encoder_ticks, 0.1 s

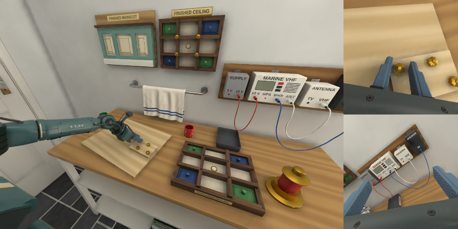R joints -17 53 77 138 -100 68 36, 345 -437 408, 100 4 -7, 1 -92 -40, 110. L joints 87 74 -107 90 -74 33 -26, 543 388 44, 54 -33 -78, -53 -85 0, 30. Torso joints 295. Base. Head 21 30. Camera 114 32 498, 81 31 -50, 35 -94 0
1858,2653,2919,3620,905,2824,2454,110,3036,2884,831,3075,1207,2424,1749,30,295,0,0,2048,2282,2387

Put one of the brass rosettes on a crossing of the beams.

1859,2653,2919,3620,905,2824,2454,110,3032,2883,831,3073,1209,2419,1745,30,295,0,0,2048,2282,2387
